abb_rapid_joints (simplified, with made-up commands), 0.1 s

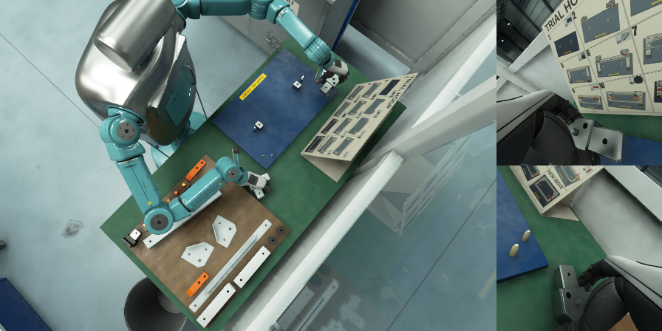R joints 52 49 -62 115 27 -75 64, 507 -217 20, 0 0 -100, 100 -4 0, 71, tips 15 4 124, 21 89 126, 4 90 125. L joints 88 32 -80 67 48 -72 64, 686 266 116, 0 0 -100, -92 -40 0, 49, tips 16 -15 124, 21 -78 126, 3 -79 125. Torso joints 282. Base. Camera 531 -418 1201, -6 22 -97, 96 29 0
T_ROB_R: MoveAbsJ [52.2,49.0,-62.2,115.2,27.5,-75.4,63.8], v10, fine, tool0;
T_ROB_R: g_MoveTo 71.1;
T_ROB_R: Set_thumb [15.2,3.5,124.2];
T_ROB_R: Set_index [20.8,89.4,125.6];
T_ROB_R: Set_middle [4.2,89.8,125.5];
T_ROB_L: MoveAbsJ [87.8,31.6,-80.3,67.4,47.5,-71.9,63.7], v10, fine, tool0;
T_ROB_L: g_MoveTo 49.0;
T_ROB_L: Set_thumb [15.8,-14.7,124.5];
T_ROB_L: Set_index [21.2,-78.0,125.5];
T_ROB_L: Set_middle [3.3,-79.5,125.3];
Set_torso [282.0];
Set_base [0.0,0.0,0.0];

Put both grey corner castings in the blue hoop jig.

T_ROB_R: MoveAbsJ [52.2,49.0,-62.2,115.3,27.5,-75.5,63.8], v10, fine, tool0;
T_ROB_R: g_MoveTo 63.4;
T_ROB_R: Set_thumb [15.2,10.5,124.2];
T_ROB_R: Set_index [20.8,85.4,125.7];
T_ROB_R: Set_middle [4.2,84.3,125.5];
T_ROB_L: MoveAbsJ [87.9,31.6,-80.3,67.4,47.6,-72.1,63.6], v20, fine, tool0;
T_ROB_L: g_MoveTo 34.1;
T_ROB_L: Set_thumb [17.9,-43.6,117.5];
T_ROB_L: Set_index [20.3,-59.9,121.7];
T_ROB_L: Set_middle [4.1,-67.9,122.7];
